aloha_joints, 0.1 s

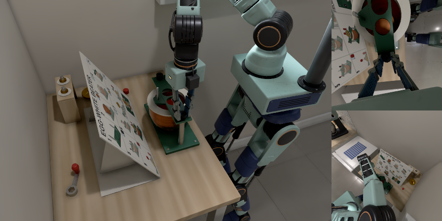R joints 45 51 89 125 -57 68 -30, 377 137 170, 0 0 -100, -97 -24 0, 24. Torso joints 422. Base. Camera 574 720 758, -17 -70 -69, -97 24 0
[0.778, 0.895, 1.554, 2.180, -1.000, 1.193, -0.526, 0.17, 0.422, 0.000, 0.000, 0.000]

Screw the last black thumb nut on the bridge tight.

[0.771, 0.786, 1.492, 2.181, -0.915, 1.106, -0.122, 0.00, 0.422, 0.000, 0.000, 0.000]
